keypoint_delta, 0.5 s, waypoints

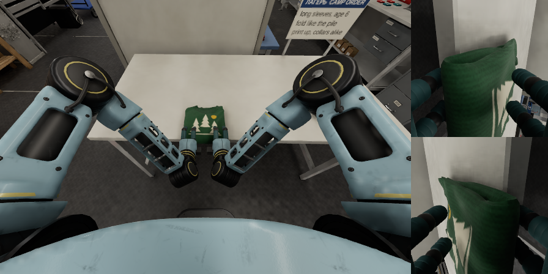R 59 504 326, 0 45 89, 0 89 -45, 59, tips 19 -38 131, 19 37 131, -19 37 131, -19 -37 131. L -66 504 325, 0 45 89, 0 -89 45, 59, tips 19 38 131, 19 -36 131, -19 -36 131, -19 36 131. Base. Head 0 57. Camera 528, 0 84 54, 100 0 0

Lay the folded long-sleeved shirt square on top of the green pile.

R500501498500526487500473513t500515498i500479496m500479496r500521496 L500501497500512495500489507t500492500i500508499m500508499r500492499 B500500500
